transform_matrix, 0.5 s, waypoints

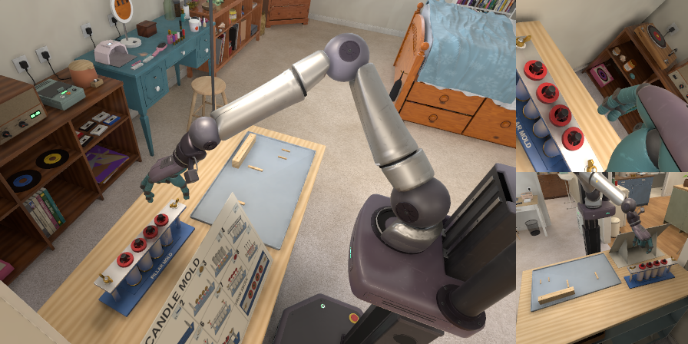R 652 95 250, -1 -4 -100, 91 41 -2, 79, tips 14 0 125, 24 94 126, 6 94 126, -9 40 66, -21 39 59. Base. Camera 279 539 891, 20 -69 -70, -93 -35 8
matrix: -0.411 0.912 -0.007 0.652 0.911 0.410 -0.035 0.095 -0.029 -0.020 -0.999 0.250; gripper: 0.079; thumb: 0.014 0.000 0.125; index: 0.024 0.094 0.126; middle: 0.006 0.094 0.126; ring: -0.009 0.040 0.066; little: -0.021 0.039 0.059
base: 0.000 0.000 0.000

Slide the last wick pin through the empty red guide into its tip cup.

matrix: -0.412 0.911 -0.012 0.640 0.911 0.411 -0.035 0.093 -0.026 -0.026 -0.999 0.262; thumb: 0.015 0.000 0.125
